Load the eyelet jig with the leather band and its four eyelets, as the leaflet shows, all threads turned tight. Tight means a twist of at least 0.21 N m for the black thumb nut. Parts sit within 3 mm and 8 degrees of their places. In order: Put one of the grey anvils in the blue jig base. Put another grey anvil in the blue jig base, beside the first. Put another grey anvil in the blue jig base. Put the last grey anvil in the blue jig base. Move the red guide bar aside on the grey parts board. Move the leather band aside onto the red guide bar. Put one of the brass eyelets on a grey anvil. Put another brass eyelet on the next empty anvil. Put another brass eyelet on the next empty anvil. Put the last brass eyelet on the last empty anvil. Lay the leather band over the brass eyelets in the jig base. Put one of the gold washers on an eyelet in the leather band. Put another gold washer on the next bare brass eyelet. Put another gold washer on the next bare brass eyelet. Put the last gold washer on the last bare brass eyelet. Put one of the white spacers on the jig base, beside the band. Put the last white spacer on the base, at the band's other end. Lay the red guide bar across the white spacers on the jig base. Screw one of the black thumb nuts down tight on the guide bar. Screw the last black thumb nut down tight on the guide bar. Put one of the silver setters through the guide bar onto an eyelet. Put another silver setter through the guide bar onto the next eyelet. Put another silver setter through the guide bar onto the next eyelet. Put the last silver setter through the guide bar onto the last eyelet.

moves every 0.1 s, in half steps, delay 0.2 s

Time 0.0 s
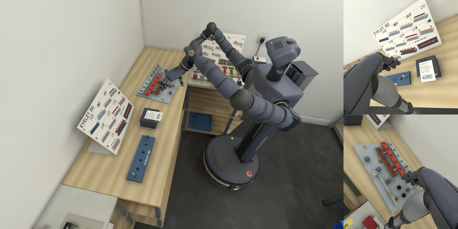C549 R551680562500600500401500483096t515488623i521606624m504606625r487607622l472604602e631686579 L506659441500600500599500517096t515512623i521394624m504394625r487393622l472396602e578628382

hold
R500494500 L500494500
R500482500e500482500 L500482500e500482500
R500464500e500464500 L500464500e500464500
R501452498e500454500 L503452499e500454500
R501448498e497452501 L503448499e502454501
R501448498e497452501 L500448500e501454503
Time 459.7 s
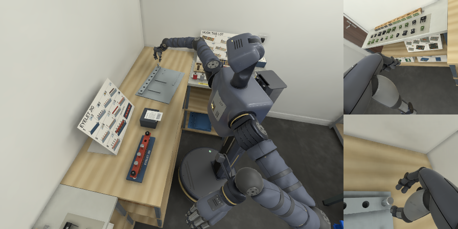C549 R475719606500600500436500577036t515521625i524572626m506573625r490540566l479540559e553648541 L531668284500600500591500542096t515512623i521394624m504394625r487393622l472396602e619662275

hold
hold
R501502498
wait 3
R500516500
R500532500
R498542499
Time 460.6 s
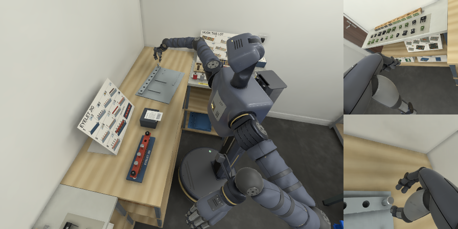C549 R475719605500600500436500577036t515521625i524572626m506573625r490540566l479540559e552648541 L531668284500600500591500542096t515512623i521394624m504394625r487393622l472396602e619662275

R499542502
R499534502
R500524500
hold
hold
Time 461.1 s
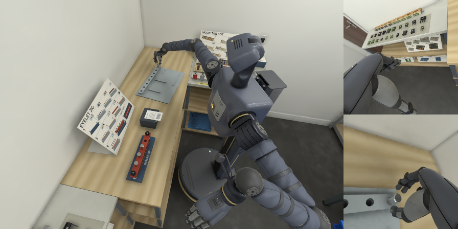C549 R475729606500600500436500577036t515521625i524572626m506573625r490540566l479540559e548651540 L531668284500600500591500542096t515512623i521394624m504394625r487393622l472396602e619662275

hold
R500500500
Rt500505500i500495500m500496500
Rt500506500i500494500m500495500
Rt500506500i500494500m500495500
Rt500505500i500494500m500495500
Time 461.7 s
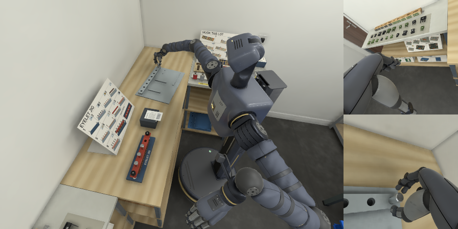C549 R475730605500600500436500577030t515524625i524568626m506570625r490540566l479540559e548651540 L531668284500600500591500542096t515512623i521394624m504394625r487393622l472396602e619662275

Rt500505500i500494500m500495500
Rt500505500i500493500m500495500
Rt500505500i500493500m500495500
Rt500501500i499498500m500495500
Rt500505498i499496498m500498499
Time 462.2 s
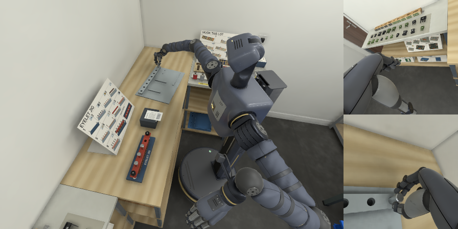C549 R475730605500600500436500577016t515530625i525560626m506562626r490540566l479540559e548651540 L531668284500600500591500542096t515512623i521394624m504394625r487393622l472396602e619662275

Rt501515495i498493497m500495497r500500498l500500498
Rt502523492i498489496m500493496r500500497
Rt502518494i498491497m500494497l501500497
Rt502516495m500493497r500500497
Rr500500497l501501498
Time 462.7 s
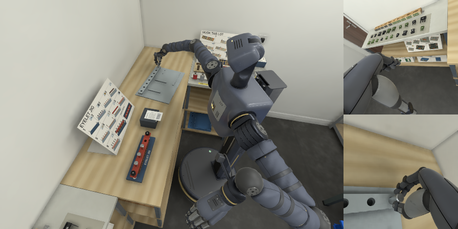C549 R475731605500600500436500577013t515532624i524559626m506562625r490540563l479540557e548651540 L531668284500600500591500542096t515512623i521394624m504394625r487393622l472396602e619662275

Rl500500498
Rr500500497l500500498
hold
Rr500501497l500501498
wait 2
R500498500r500501498l500501498
hold
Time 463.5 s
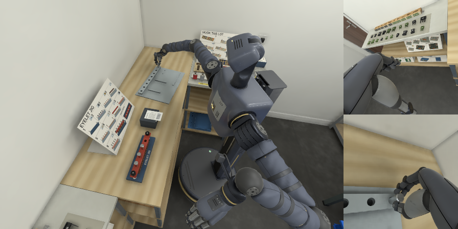C549 R475731605500600500436500577014t515532624i524559626m506562625r490541557l478541552e548651540 L531668284500600500591500542096t515512623i521394624m504394625r487393622l472396602e619662275

hold
R500492500r499502499
R500486500
R501472498
R501458498
R500442493t502517495i498490497m499492497
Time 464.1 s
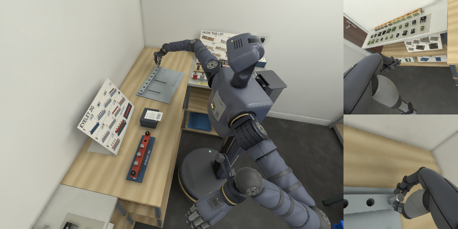C549 R475729605500600500436500577014t515532624i524559626m506562625r490543556l478542551e549650540 L531668284500600500591500542096t515512623i521394624m504394625r487393622l472396602e619662275

R500432483t503519494i498489496m499491496
R498426460500496500500t503521493i498488496m500490496
R498426438500494500500t503522492m500490495
R496440416500492500500
R496456398497488501500e549486502
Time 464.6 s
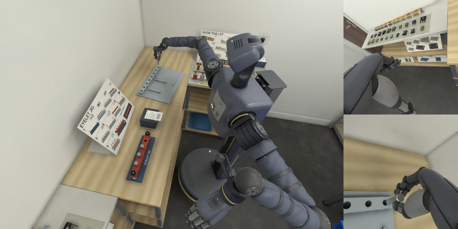C549 R475710598500600501434499575013t515532624i524559626m506562625r490543556l478542551e560644542 L531668284500600500591500542096t515512623i521394624m504394625r487393622l472396602e619662275

R494476390497486501500e540494501
R494488387498486499500
R493496385498486499500
R493500385498486499500
R495502386498486499500
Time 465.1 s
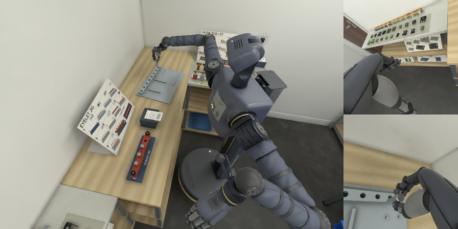C549 R474703572500600501427499568013t515532624i524559626m506561625r490543556l478542551e571641542 L531668284500600500591500542096t515512623i521394624m504394625r487393622l472396602e619662274

R495500386498486499500
R495500386498486499500
R495502386498486499500e489512502
R494502387498486499500
R494498387500486500500
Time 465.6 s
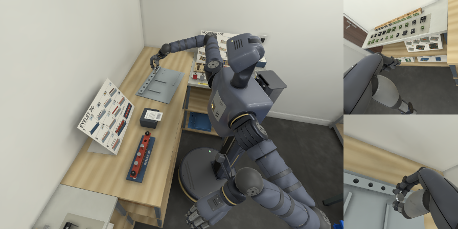C549 R472703541500600501419500559013t515532624i524559626m506561625r490543556l478542551e570641542 L531668284500600500591500542096t515512623i521394624m504394625r487393622l472396602e619662274

R494498387500486500500
R494500387498486499500
R494500387498486499500
R494500387498486499500
R495500386498486499500
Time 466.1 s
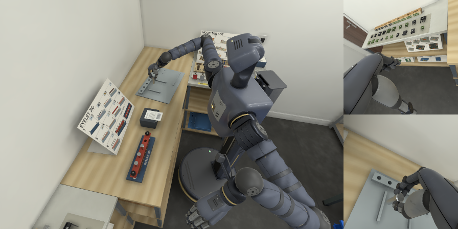C549 R471703511500600500412500548013t515532624i524559626m506561625r490543556l478542551e559644542 L531668284500600500591500542096t515512623i521394624m504394625r487393622l472396602e619662274

R494500387500486500500
R494500387500486500500
R494500387500486500500
R495500386500486500500e403528461
R494500387500486500500e403524454
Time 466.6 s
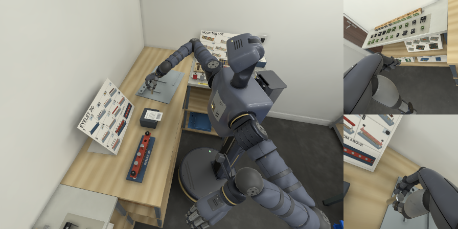C549 R469703481500600500407500536013t515532624i524559626m506561625r490543556l478542551e538652537 L531668284500600500591500542096t515512623i521394624m504394625r487393622l472396602e619662274

R494498387498486499500e404522445
R497498387498486499500e404522431
R497498387500486500500e409524427
R494500387500486500500e415522419
R494500387500486500500e421516413
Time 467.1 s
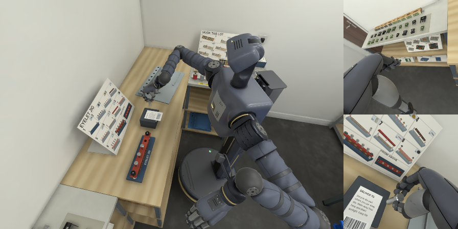C549 R468703450500600500403500524013t515532624i524559626m506561625r490543556l478542551e512658521 L531668284500600500591500542096t515512623i521394624m504394625r487393622l472396602e619662274

R494500387500486500500e429514409
R494500387499486502500e438514403
R495500388499488502500e446512401
R495502393500490500500i497487495m500490496e454506404
R496506398500492500500e463506408
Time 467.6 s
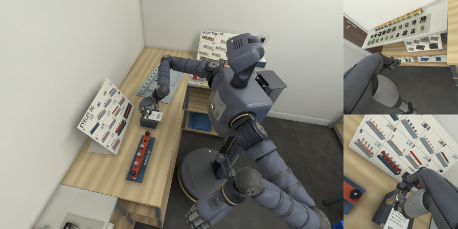C549 R466704417500600500401500510013t515532624i524559626m506561625r490543556l478542551e493662495 L531668284500600500591500542096t515512623i521394624m504394625r487393622l472396602e619662274

R497510411499494502500e474508420
R499514427497496501500
R499518448
R498522467
R498514484
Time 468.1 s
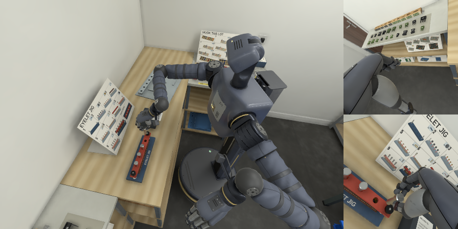C549 R465706396500600500400500505013t515532624i524559626m506562625r490543556l478542551e487665475 L531668284500600500591500542096t515512623i521394624m504394625r487393622l472396602e619662274

hold
hold
hold
hold
R500514500
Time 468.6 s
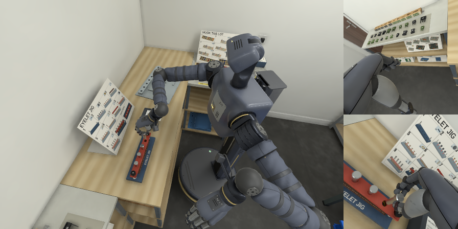C549 R465709393500600499400500505013t515532624i524559626m506562625r490543556l478542551e487666473 L531668284500600500591500542096t515512623i521394624m504394625r487393622l472396602e619662274

R500528500502500501500
R499530502
R499522502
R500512500
hold
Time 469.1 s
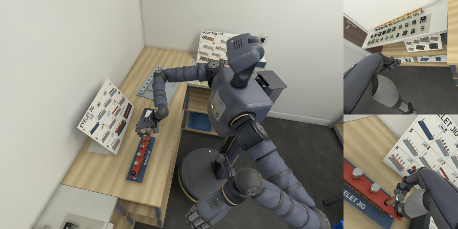C549 R465714393500600500400500505013t515532624i524559626m506562625r490543556l478542551e488669473 L531668284500600500591500542096t515512623i521394624m504394625r487393622l472396602e619662274

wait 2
R500500500
R502502501
R502504501
R500506500
R500508500
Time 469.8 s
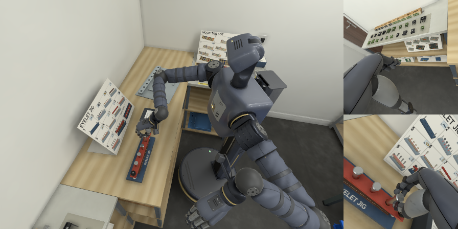C549 R465716393499600500400499505013t515532624i524559626m506562625r490543556l478542551e488669473 L531668284500600500591500542096t515512623i521394624m504394625r487393622l472396602e619662274

R500508500
hold
hold
hold
R500506500
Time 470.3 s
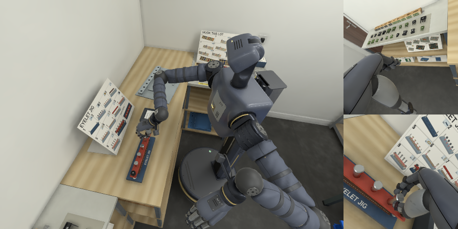C549 R465717393500600500400500505013t515532624i524559626m506562625r490543556l478542551e488670473 L531668284500600500591500542096t515512623i521394624m504394625r487393622l472396602e619662274

R500514500
R502518501
R502514501e501500503
R500510500
R500506500
R502506501
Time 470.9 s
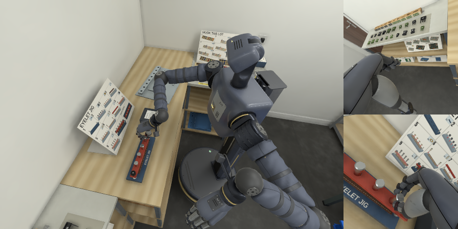C549 R465721393499600500400499506013t515532624i524559626m506562625r490543556l478542551e488671473 L531668284500600500591500542096t515512623i521394624m504394625r487393622l472396602e619662274

R500506500
hold
hold
hold
Rt501511497i499494498m500495498
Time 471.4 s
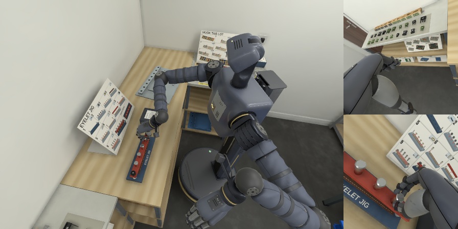C549 R465722393499600500400499505013t515532624i524559626m506562625r490543556l478542551e489672473 L531668284500600500591500542096t515512623i521394624m504394625r487393622l472396602e619662274

Rt500499500i500499500m500499500
Rt500499500i500502500m500501500
Rt500498500i500503500m500503500
Rt500497500i500504500m500504500
Rt500493500i500511500m500508500r500499502l500499501
Rt500485500i499517500m500516500r501497503l500500503
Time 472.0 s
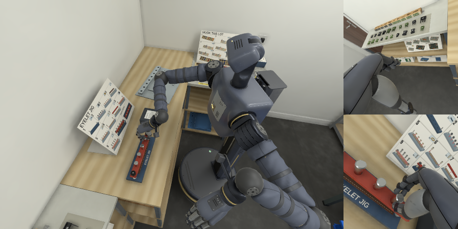C549 R465722393499600500400499505019t515529624i524562626m506564625r490543556l478542551e489672473 L531668284500600500591500542096t515512623i521394624m504394625r487393622l472396602e619662274

Ri499515499m500513500r500498506l500499504
Rr500499504l501497504
Rl501498505
Rr500500502
Rr500500502
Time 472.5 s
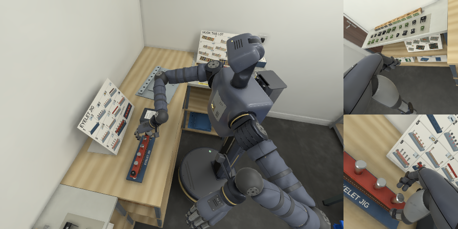C549 R465722393499600500400499505050t515514624i523579625m506579625r490540561l478539556e489672473 L531668284500600500591500542096t515512623i521394624m504394625r487393622l472396602e619662274

Rr500500502l500500502
Rr500500502
Rr500500502
Rr500500502
hold
R502496501
R502486501
R499470502
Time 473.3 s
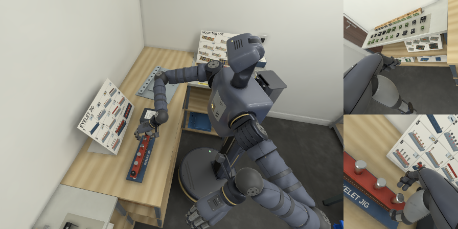C549 R465722393499600500400499505051t515514624i523579625m506579625r490540566l478539560e489672473 L531668284500600500591500542096t515512623i521394624m504394625r487393622l472396602e619662274

R502456501
R505446503
R515438510
R532434521e494466516
R545436533e496462524
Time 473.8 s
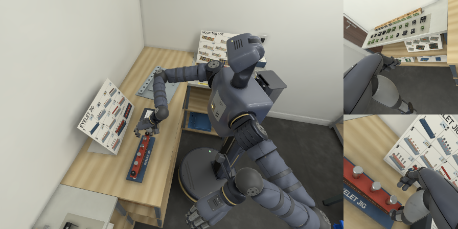C549 R466712393499600500400499505051t515514624i523580625m506579625r490540566l478539560e487667474 L531668284500600500591500542096t515512623i521394624m504394625r487393622l472396602e619662274

R556444538e496446531
R558456539e497430529
R553464536e499424526
R545470530e501430520 Le496506499
R537476525e503442517
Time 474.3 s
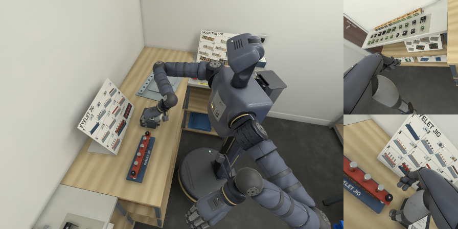C549 R479697402499600500400499505051t515514624i523580625m506579625r490540566l478539560e487652481 L531668284500600500591500542096t515512623i521394624m504394625r487393622l472396602e619662275

R525484517e504458508
hold
hold
hold
R500500500
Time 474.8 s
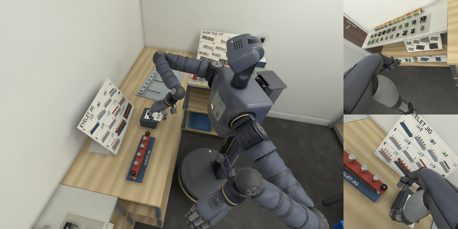C549 R486692407499600500400499505051t515514624i523580625m506579625r490540566l478539560e487643483 L531668284500600500591500542096t515512623i521394624m504394625r487393622l472396602e618663274

hold
hold
hold
hold
hold
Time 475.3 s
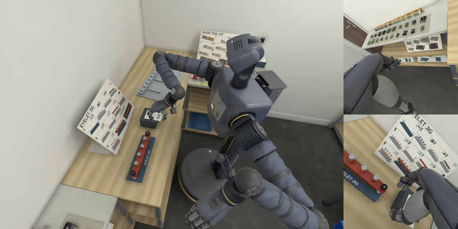C549 R485692407499600500400499505051t515514624i523580625m506579625r490540566l478539560e487643483 L531668284500600500591500542096t515512623i521394624m504394625r487393622l472396602e618663274

hold
hold
hold
hold
hold
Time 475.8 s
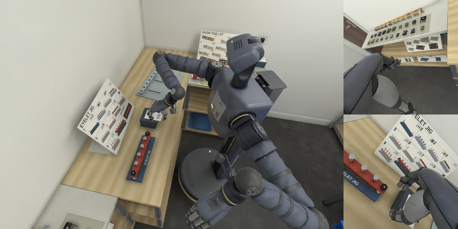C549 R485692407499600500400499505051t515514624i523580625m506579625r490540566l478539560e487643483 L531668284500600500591500542096t515512623i521394624m504394625r487393622l472396602e618663274

done
